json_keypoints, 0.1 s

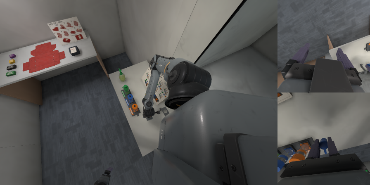R 116 -222 155, 0 1 -100, -48 88 1, 28. L 314 235 314, 0 0 -100, 0 -100 0, 94. Base. Head -80 66. Camera 170 -58 1071, 7 -40 -91, -98 -18 0
{"right": {"points": [116.7, -222.8, 275.0, 127.8, -243.0, 154.8, 105.1, -201.0, 155.2]}, "left": {"points": [314.4, 235.0, 434.2, 314.4, 178.0, 314.2, 314.4, 292.0, 314.2]}, "base": [0.0, 0.0, 0.000], "head": [-1.394, 1.153]}

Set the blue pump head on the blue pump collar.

{"right": {"points": [154.1, -250.1, 293.1, 163.7, -266.8, 173.0, 143.8, -231.9, 173.3]}, "left": {"points": [314.6, 235.0, 434.4, 314.6, 178.0, 314.4, 314.6, 292.0, 314.4]}, "head": [-1.392, 1.153]}
